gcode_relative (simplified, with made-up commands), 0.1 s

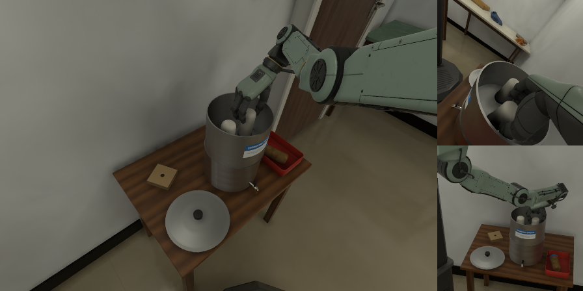R 671 -40 911, 0 0 -100, -32 95 0, 46, tips 19 24 149, 31 89 150, 8 88 150, -13 48 79. Base. Camera 101 247 1434, 64 -21 -74, -23 -97 7

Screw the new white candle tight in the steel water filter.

G91 G1 X-0.1 Y-0.1 Z0.5 A0.1 B0.0 C0.6 S28.6
M100 (thumb) 0.1 -3.3 0.1
M100 (index) 0.1 1.9 0.1
